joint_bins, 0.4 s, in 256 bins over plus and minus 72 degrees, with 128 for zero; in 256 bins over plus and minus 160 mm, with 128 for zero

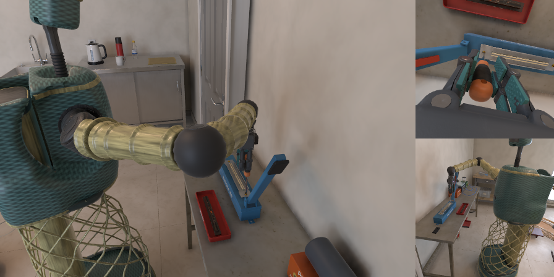R joints 131 67 45 120 -81 -77 68, 617 -382 245, 2 0 -100, 39 92 1, 31. Torso joints 696. Base. Camera 15 -1159 884, 43 77 -47, 87 -49 0

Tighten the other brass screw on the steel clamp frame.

128 127 127 127 129 128 135 0 128 128 128 128
